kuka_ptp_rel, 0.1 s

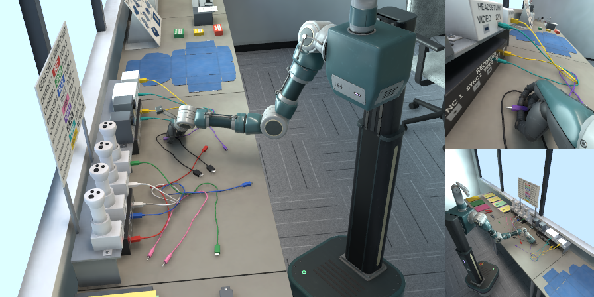R joints 17 11 45 74 -40 -65 97, 411 -624 1, 36 -27 -89, -60 -80 0, 0, tips 13 35 106, 20 55 108, 7 46 62, -10 44 55, -22 42 51. Torso joints 734. Base. Camera 1193 981 1168, -45 -69 -57, -82 57 -5

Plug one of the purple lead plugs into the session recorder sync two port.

GRIP(0.5)
SET_thumb({thumb_x -1.0, thumb_y -3.0, thumb_z 1.0})
SET_index({index_x -0.2, index_y 4.1, index_z 2.1})
SET_middle({middle_x 0.0, middle_y 0.0, middle_z -1.9})
